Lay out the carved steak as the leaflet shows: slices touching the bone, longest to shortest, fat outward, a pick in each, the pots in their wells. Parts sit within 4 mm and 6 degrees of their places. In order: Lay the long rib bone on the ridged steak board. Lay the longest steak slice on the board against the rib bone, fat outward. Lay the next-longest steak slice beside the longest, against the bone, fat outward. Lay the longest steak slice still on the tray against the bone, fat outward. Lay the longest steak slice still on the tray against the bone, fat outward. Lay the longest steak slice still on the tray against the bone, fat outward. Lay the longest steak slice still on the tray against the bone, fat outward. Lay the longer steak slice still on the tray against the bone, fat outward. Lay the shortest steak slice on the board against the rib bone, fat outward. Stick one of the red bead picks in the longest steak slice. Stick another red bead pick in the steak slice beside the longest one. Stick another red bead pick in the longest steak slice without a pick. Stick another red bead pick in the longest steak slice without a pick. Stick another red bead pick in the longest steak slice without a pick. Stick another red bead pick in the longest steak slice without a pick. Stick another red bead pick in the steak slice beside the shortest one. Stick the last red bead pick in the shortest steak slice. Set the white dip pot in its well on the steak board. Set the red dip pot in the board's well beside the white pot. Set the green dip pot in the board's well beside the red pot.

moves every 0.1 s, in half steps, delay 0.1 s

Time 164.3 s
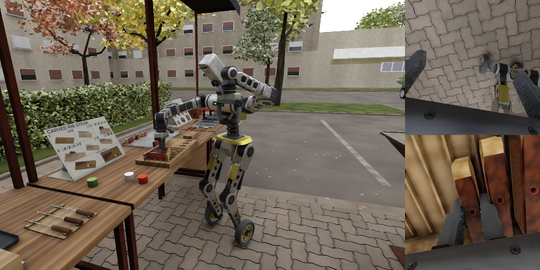C515 R433617591500600499471499404019e438563663 L530552510500600500434500575110e586526545

R500492500
R501476497
R498450504500504500500
R495426515500510500500
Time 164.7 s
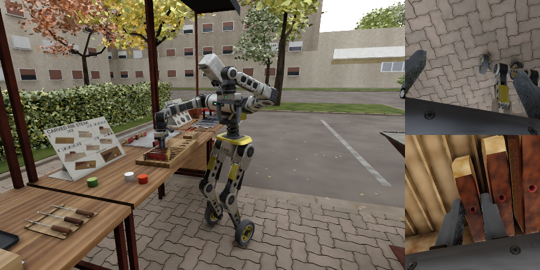C515 R433615591500600499471499404022e438562663 L530552510500600500434500575110e586526545

R486430540500528500500
R475460572502550499500
R465486596502564499500
R463496604500570500500
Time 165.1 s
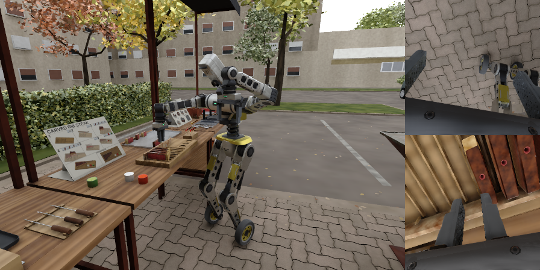C515 R430602599500600500451499413022e433557671 L530552510500600500434500575110e586526545

R465500603502572499500
R465502603502572499500
R465500603502570499500
R465500603500570500500
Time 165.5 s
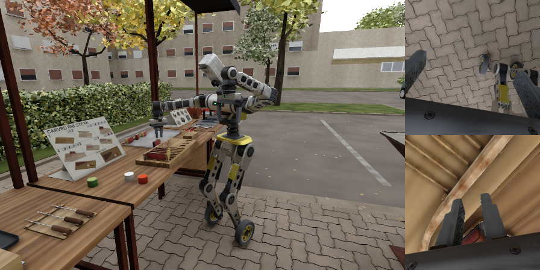C515 R422602622500600500414500449022e428558693 L530552510500600500434500575110e586526545

R464500602500570500500
R464502602502570499500
R465512596502566499500
R471528586502558499500
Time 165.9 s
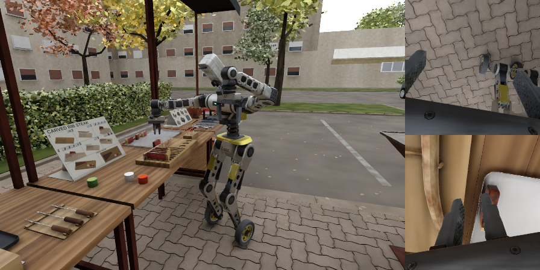C515 R414602644500600500400500500022e429558714 L530552510500600500434500575110e586526545

R479538563500542500500
R488540532500522500500
R497530511500508500500
hold
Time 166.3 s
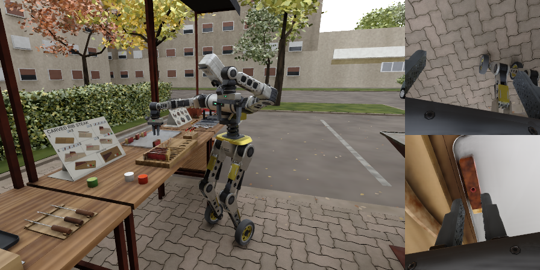C515 R410609658500600500405500531022e433558726 L530552510500600500434500575110e586526545

hold
hold
R499516498500500500512
R499534498
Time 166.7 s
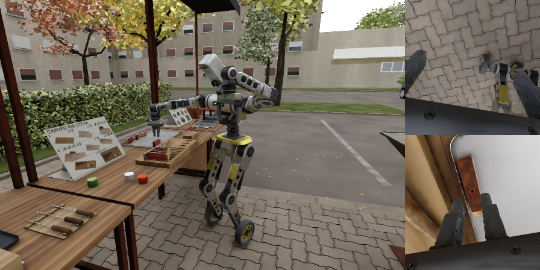C515 R410610658500600500405500532022e433559726 L530552510500600500434500575110e586526545

R499548498
R500550500
R502542499
R502528499
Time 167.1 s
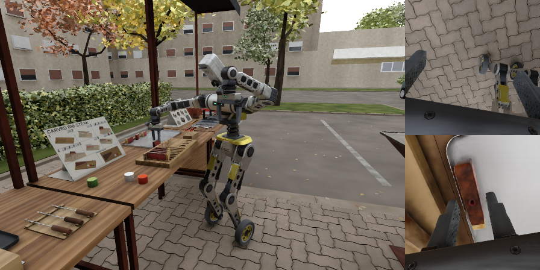C515 R409619658500600500405500532034e434561726 L530552510500600500434500575110e586526545

R500514500
hold
hold
R500500500
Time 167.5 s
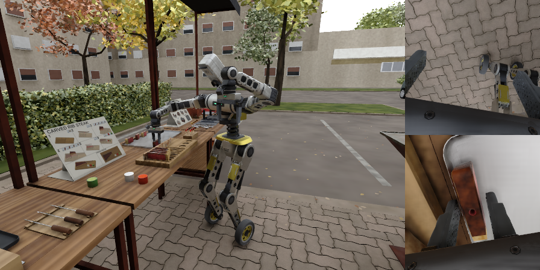C515 R409623658500600500405500532034e434563726 L530552510500600500434500575110e586526545

R500500500500500500496
hold
hold
R500500500500500500496
hold
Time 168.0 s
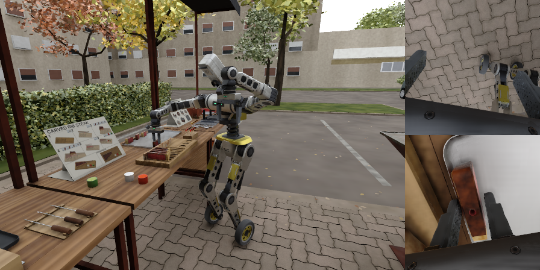C515 R409623658500600500405500532026e434563726 L530552510500600500434500575110e586526545

R500500500500500500496
hold
R500500500500500500496
hold
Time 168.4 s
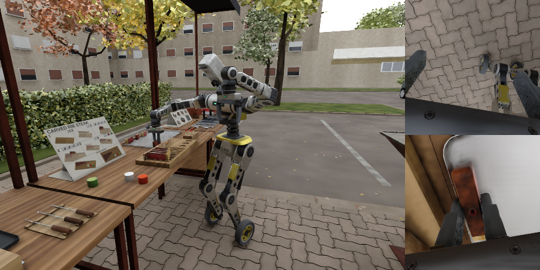C515 R409623658500600500405500532020e434563726 L530552510500600500434500575110e586526545

R500500500500500500496
hold
R500500500500500500496
R500498500
R500486500
R500466500
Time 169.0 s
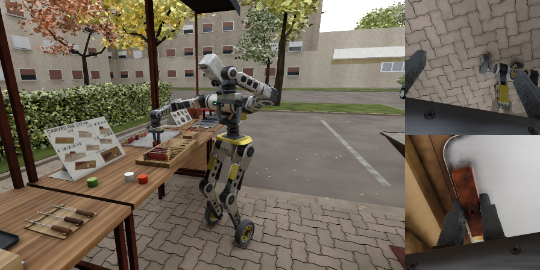C515 R410623658500600500405500532019e434563726 L530552510500600500434500575110e586526545

R500444500
R500428500
R499420498
R500424500502500499500
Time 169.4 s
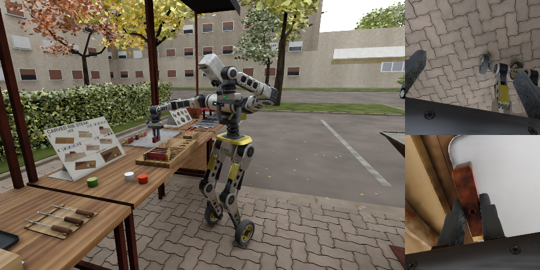C515 R409612658500600499405500532019e433560726 L530552510500600500434500575110e586526545

R500442500
R500462500
R500482500
hold
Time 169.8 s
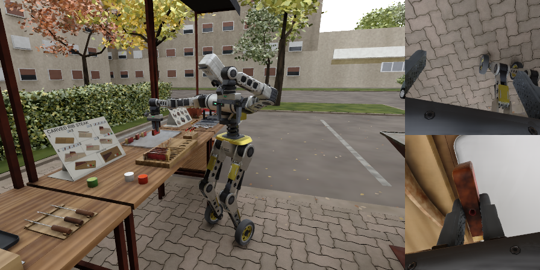C515 R409600658500600500405500532019e433556725 L530552510500600500434500575110e586526545

hold
hold
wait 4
B500500503
B500500514
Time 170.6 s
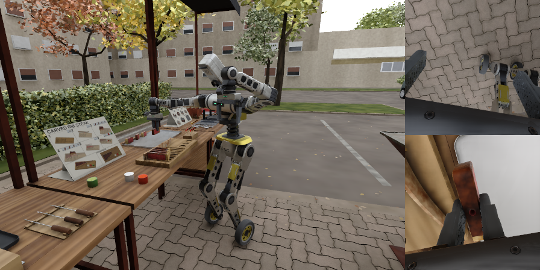C515 R409599658500600500405500532019e432556725 L530552510500600500434500575110e586526545

B500500529
R501500497 L503500498 B500500543
B499500554
R501498497 L503500501 B499500564
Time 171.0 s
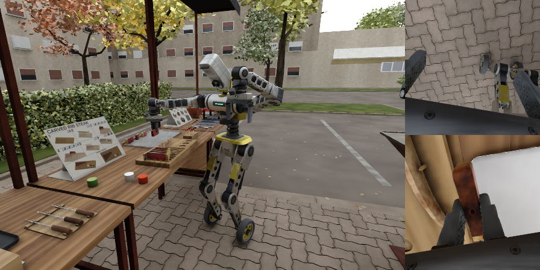C515 R411599644500600500403500523019e428556716 L545552509500600500427500568110e595526548

R502498499 L503500501 B499500570
B500500573
B500500572
B500500567
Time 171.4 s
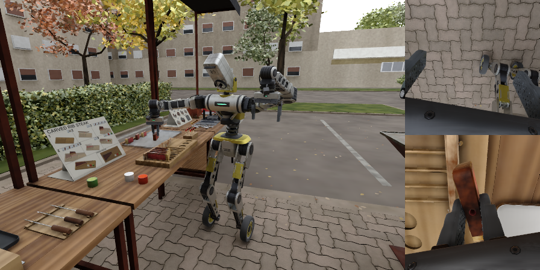C515 R419599616500600500400500502019e421556690 L579552512500600500414500551110e619527561

B499500560
B499500550
L498500501 B500500538
R498500501 B500500523
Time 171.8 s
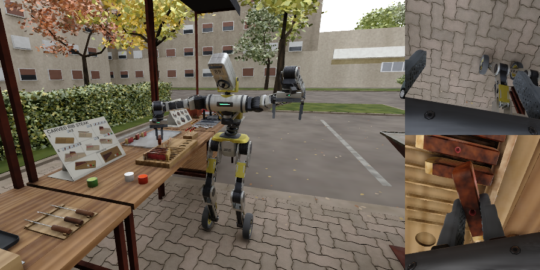C515 R429599595500600501401500485019e418556667 L605552520500600500407500536110e637527576

L497500499 B501500509
R498500504 L497500499 B509500497
L497500499 B518500491
B521500491
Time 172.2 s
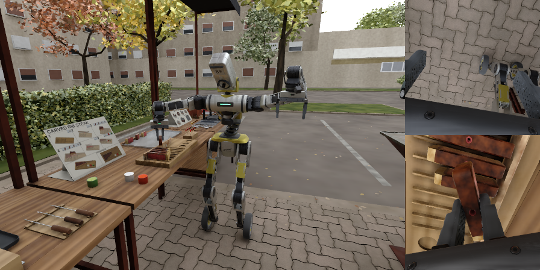C515 R430599591500600500401500483019e418556661 L606552519500600500406500534110e640527578

B513500495
hold
hold
hold
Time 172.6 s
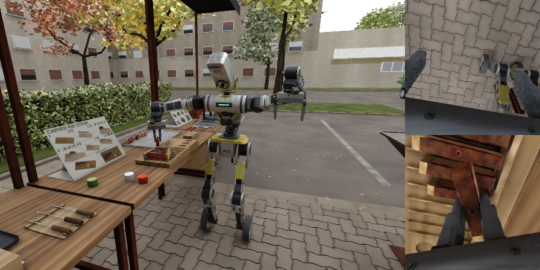C515 R427599588500600500401500484019e416556658 L603552514500600500406500535110e636526570

hold
hold
hold
R504500507500528500500
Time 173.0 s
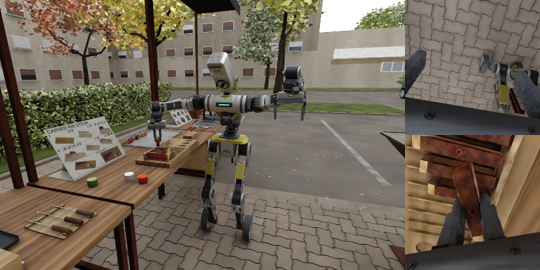C515 R427599588500600500401500484019e416556658 L603552514500600500406500535110e636526571

R509500511500556500500
R510498513500568500500
R508498514500572500500
R509500516500572500500
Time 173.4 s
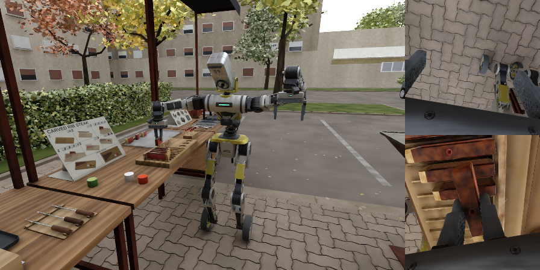C515 R429599590500600500403500524019e416556660 L603552514500600500406500535110e636526571

R509500516500570500500
R511500515501570502500
R511500515501572502500
R511500515500572500500
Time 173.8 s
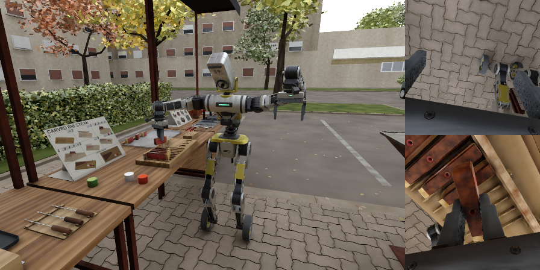C515 R431599593500600500429500570019e416556662 L603552514500600500406500535110e636526571

R508500514500572500500
R508500514500572500500
R509500516500572500500
R511502515500570500500
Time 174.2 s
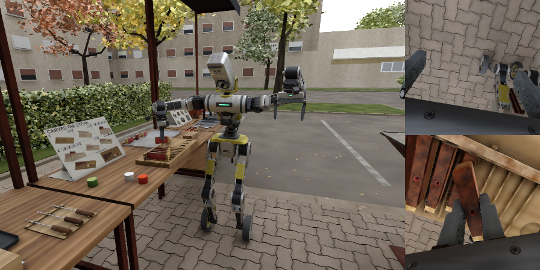C515 R433599596500600500475500597019e415556665 L603552514500600500406500535110e636526571

R511506515500568500500
R509522511500560500500
R506536510500548500500
R503542505500528500500
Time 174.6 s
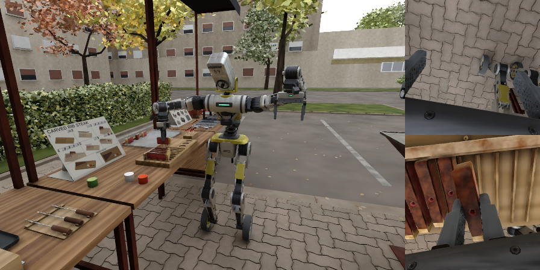C515 R435603599500600500522500598019e415557668 L603552514500600500406500535110e636526571

R501536502
R500522500
hold
R500500500
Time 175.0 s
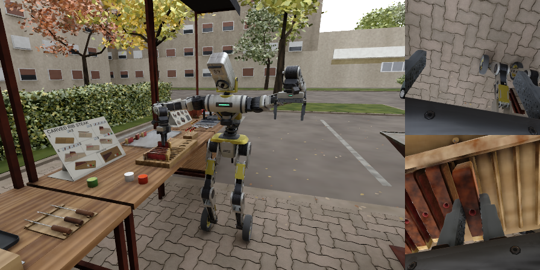C515 R435609600500600500530500596019e416558669 L603552514500600500406500535110e636526571

hold
R500502500e498490501
R500512500e500498500
R501522497e501504497
R500526496
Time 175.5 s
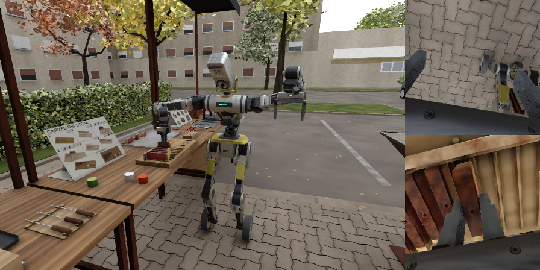C515 R435610600500600500529500596019e416557669 L603552514500600500406500535110e636527571

R496522493
R497518495
R496516498
R496512500
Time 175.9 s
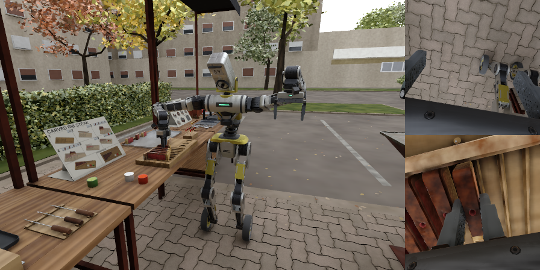C515 R435615598500600500529500596019e416559668 L603552514500600500406500535110e636527571

R495506503
R497502502
hold
hold
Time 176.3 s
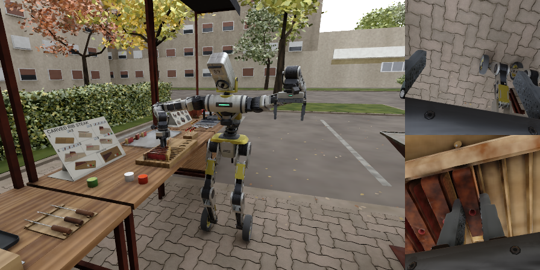C515 R434617599500600500529500596019e416559669 L603552514500600500406500535110e636526571

R500500500500500500510
R500500500500500500503
R500490500
R500472500
R494448506500498500500
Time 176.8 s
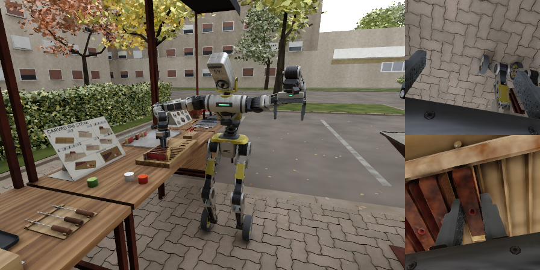C515 R434616599500600500529500596022e416559669 L603552514500600500406500535110e636527571

R485426513500494500500
R463432535500482500500
R432462567500464500500
R408488589502454499500
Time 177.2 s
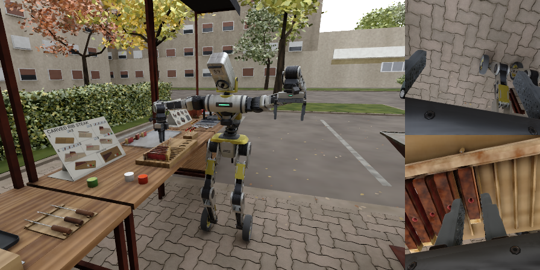C515 R430603602500600500523501597022e415554673 L603553514500600500406500535110e636526571

R402498595502450499500
R401500593500450500500
R401500593500450500500
R401500593500448500500
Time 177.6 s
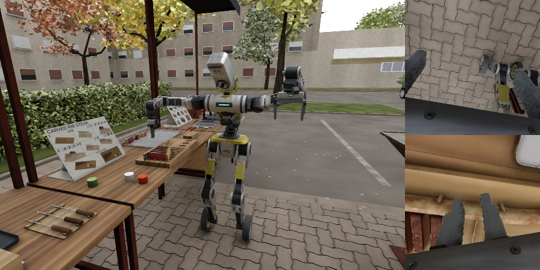C515 R409601622500600500488500599022e420546694 L603552514500600500406500535110e636527571

R402500595500448500500e524478546
R402500595501450502500e521486536
R401500593501450502500e513494523
R401500593500448500500
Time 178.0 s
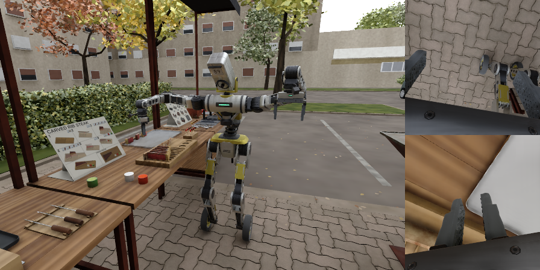C515 R388601643500600500452500588022e425541704 L603552514500600500406500535110e636527571

R401500593500448500500
R401500593501448502500
R401502593501448502500
R408512585501454502500
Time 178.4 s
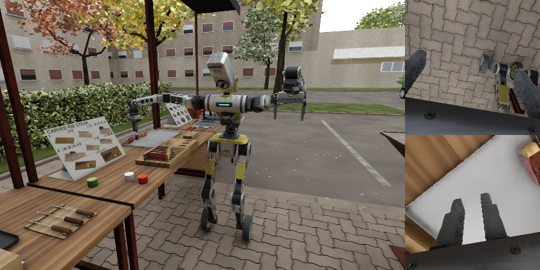C515 R367601663501600500423501564022e425541705 L603552514500600500406500535110e636526571

R423528572501460502500
R447540549501470502500
R473542525501484502500
R488532507
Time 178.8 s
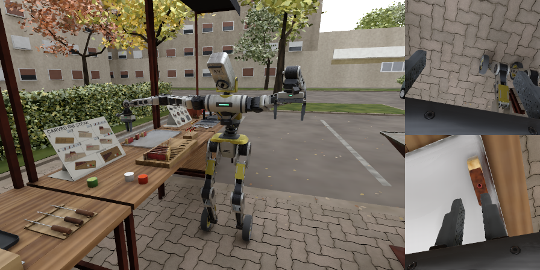C515 R351606679500600500408501540022e421545696 L603552514500600500406500535110e636526571

hold
hold
hold
R501518497500498500512
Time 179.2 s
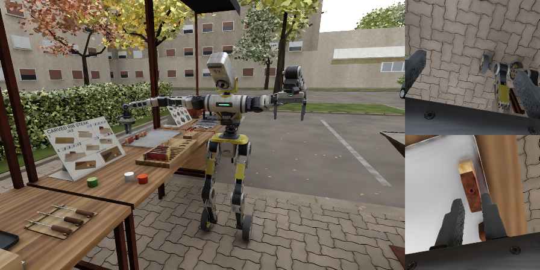C515 R349610680500600500407500537022e420547694 L603552514500600500406500535110e636526571

R500536496
R500546496
R499548498
R500542500
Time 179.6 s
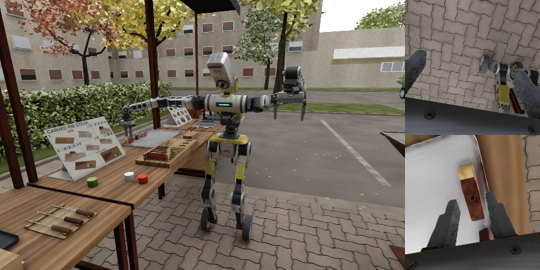C515 R349617680500600500407500536034e419548692 L603552514500600500406500535110e636526571

R500530500
R500514500
hold
hold
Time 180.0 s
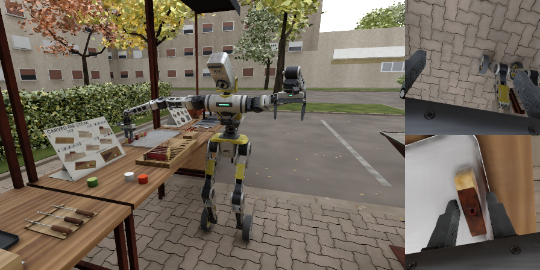C515 R349623680500600500407500537034e418550690 L603552514500600500406500535110e636526571

R500500500
hold
R500500500500500500496
hold
R500500500500500500496
